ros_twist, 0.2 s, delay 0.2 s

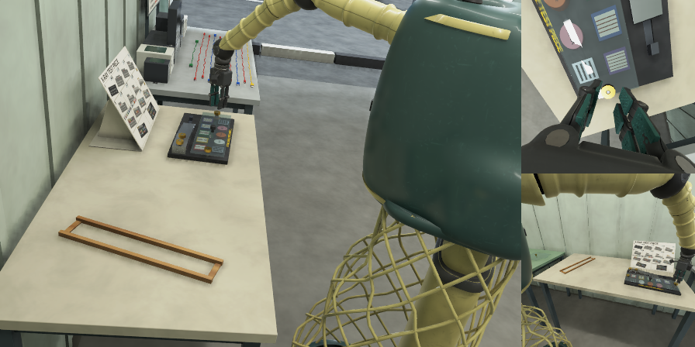R 926 -497 92, 0 0 -100, 99 -15 0, 32. Base. Camera -5 1194 835, 33 -81 -48, -89 -44 13

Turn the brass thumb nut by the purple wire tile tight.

twist: {linear: {x: -0.081, y: 0.026, z: 0.173}, angular: {x: 0.00, y: 0.00, z: 0.00}}
gripper: {position: 0.043}
cmd_vel: {linear: {x: 0.000, y: 0.000}, angular: {z: 0.00}}
